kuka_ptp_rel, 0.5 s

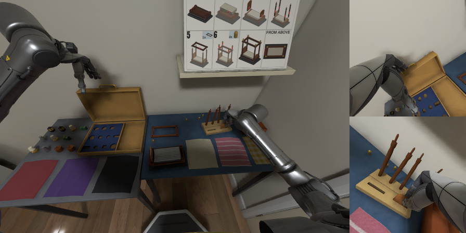R joints 13 42 -13 113 33 -72 22, 618 -372 54, 6 1 -100, 99 13 6, 0, tips 17 42 134, 18 59 135, 7 48 69, -11 45 61. L joints 52 63 -19 122 63 -103 52, 619 319 372, 0 0 -100, -100 0 0, 104, tips 9 10 133, 25 -112 135, 7 -113 135, -11 -113 131. Torso joints 709. Base. Head -4 45. Camera 136 -6 630, 70 -5 -71, -7 -100 0

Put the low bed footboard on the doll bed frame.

R: PTP_REL {A1 -0.25, A2 3.02, A3 1.36, A4 7.34, A5 5.23, A6 -4.00, A7 -0.74}
R: SET_thumb({thumb_x 0.1, thumb_y 3.4, thumb_z -1.9})
R: SET_index({index_x 0.5, index_y -2.5, index_z -1.0})
R: SET_middle({middle_x 0.0, middle_y 1.1, middle_z -1.1})
R: SET_ring({ring_x 0.0, ring_y 1.4, ring_z -0.5})
L: PTP_REL {A1 0.00, A2 0.03, A3 0.03, A4 0.07, A5 0.03, A6 -0.03, A7 0.04}
